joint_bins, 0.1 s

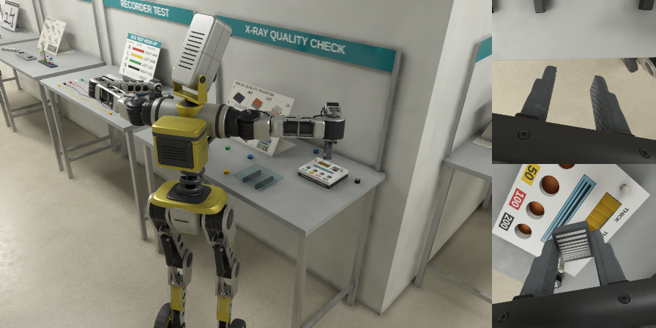R joints 100 84 -109 93 -89 81 80, 384 -492 115, 0 0 -100, 95 33 0, 35. L joints 101 66 -112 98 -87 78 -12, 440 355 115, 0 0 -100, -69 -72 0, 38. Torso joints 471. Base. Camera -1293 -584 984, 84 23 -49, 27 -96 0

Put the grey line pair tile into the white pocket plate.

124 128 129 121 128 124 156 0 128 128 128 128 128 128 128 87 128 128 128 128
